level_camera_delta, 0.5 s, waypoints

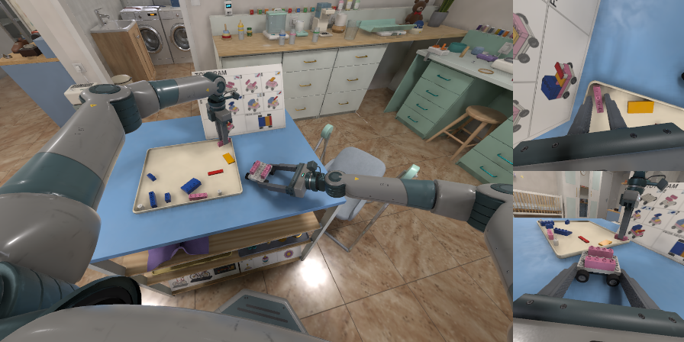R 42 558 462, -84 34 43, 45 0 89, 95. L -157 549 674, 0 100 0, 63 0 -78, 29. Base. Head 12 49. Camera 1379, 0 75 66, 100 0 0

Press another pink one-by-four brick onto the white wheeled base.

R500501500500500500490 L500495501500501500471 B500500500
